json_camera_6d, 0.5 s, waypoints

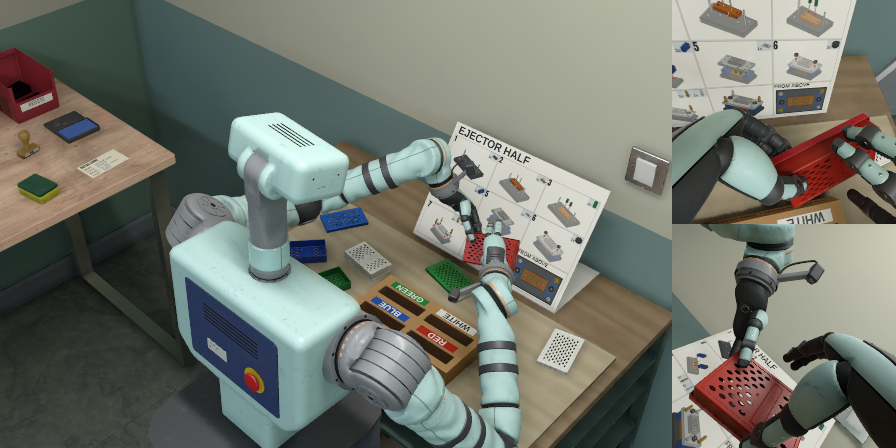R 319 50 1752, 17 2 99, 10 -100 1, 81, tips 13 -9 104, 18 88 104, 4 88 105. L 293 28 1799, 28 95 -17, -45 -3 -89, 18, tips 12 -23 104, 18 -54 106, 3 -54 105. Base. Camera 1353, -2 -78 -62
{"right": {"position": [0.319, 0.050, 1.752], "rotation": [-0.981, -0.095, 0.170, 0.097, -0.995, 0.005], "gripper": 0.081, "thumb": [0.013, -0.009, 0.104], "index": [0.018, 0.088, 0.104], "middle": [0.004, 0.088, 0.105]}, "left": {"position": [0.293, 0.028, 1.799], "rotation": [0.851, -0.323, -0.414, -0.448, -0.033, -0.894], "gripper": 0.018, "thumb": [0.012, -0.023, 0.104], "index": [0.018, -0.054, 0.106], "middle": [0.003, -0.054, 0.105]}, "base": [0.000, 0.000, 0.000]}

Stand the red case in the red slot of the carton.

{"right": {"position": [0.336, 0.068, 1.735], "rotation": [-0.913, -0.301, 0.276, 0.320, -0.947, 0.028], "gripper": 0.081, "thumb": [0.013, -0.009, 0.104], "index": [0.018, 0.088, 0.104], "middle": [0.004, 0.088, 0.105]}, "left": {"position": [0.235, 0.079, 1.765], "rotation": [0.773, -0.188, -0.605, -0.573, 0.201, -0.795], "gripper": 0.003, "thumb": [0.015, -0.041, 0.099], "index": [0.017, -0.040, 0.101], "middle": [0.003, -0.048, 0.103]}, "base": [0.000, 0.000, 0.000]}
